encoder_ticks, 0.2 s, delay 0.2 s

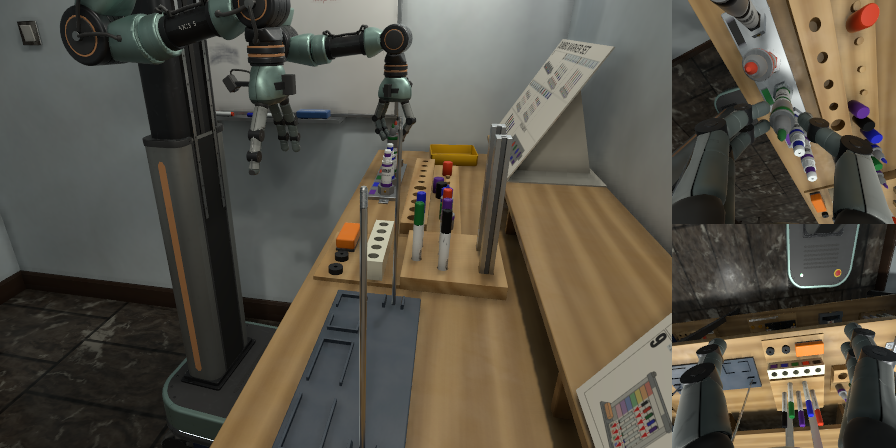R joints -32 2 134 1 -103 -89, 243 -241 998, 0 0 -100, 0 100 0, 126, tips 0 -75 146, 12 74 147, -12 74 147. L joints -10 0 107 0 -97 159, 363 236 932, 0 0 -100, 94 -35 0, 30, tips 0 24 146, 12 -23 147, -12 -23 147. Torso joints 930. Base. Camera 582 -932 1201, -29 87 -41, 95 31 -2
1690,2067,3578,2064,876,1038,126,0,-75,146,12,74,147,-12,74,147,1936,2044,3261,2046,947,3862,30,0,24,146,12,-23,147,-12,-23,147,930,0,0,2048

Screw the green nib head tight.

1690,2066,3578,2063,876,1037,126,0,-75,146,12,74,147,-12,74,147,1938,2042,3261,2044,945,3792,19,0,18,146,12,-18,147,-12,-16,147,930,0,0,2048
